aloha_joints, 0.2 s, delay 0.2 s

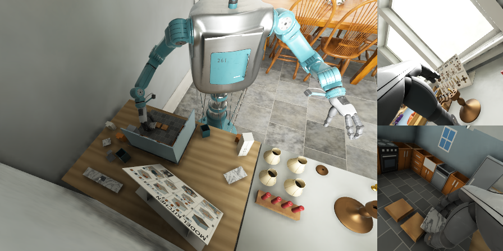R joints -40 26 37 101 75 -46 -22, 228 -481 39, 8 30 -95, 97 -26 0, 44, tips 15 15 124, 24 74 126, 7 74 125. L joints 16 47 -7 119 16 -57 37, 546 359 303, 52 5 -85, -85 -8 -52, 96, tips 15 12 123, 21 -106 124, 4 -106 125. Torso joints 391. Base. Camera 863 -250 917, -57 0 -82, 9 99 -6
[0.274, 0.814, -0.126, 2.079, 0.274, -0.998, 0.646, 1.00, 0.015, 0.012, 0.123, 0.021, -0.106, 0.124, 0.004, -0.106, 0.125, -0.693, 0.454, 0.640, 1.764, 1.307, -0.797, -0.387, 0.46, 0.015, 0.015, 0.124, 0.024, 0.074, 0.126, 0.007, 0.074, 0.125, 0.391, 0.000, 0.000, 0.000]

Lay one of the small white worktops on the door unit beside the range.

[0.274, 0.814, -0.125, 2.079, 0.274, -0.998, 0.646, 1.00, 0.015, 0.012, 0.123, 0.021, -0.106, 0.124, 0.004, -0.106, 0.125, -0.698, 0.456, 0.644, 1.777, 1.301, -0.801, -0.372, 0.30, 0.016, 0.028, 0.122, 0.023, 0.066, 0.125, 0.006, 0.066, 0.123, 0.391, 0.000, 0.000, 0.000]
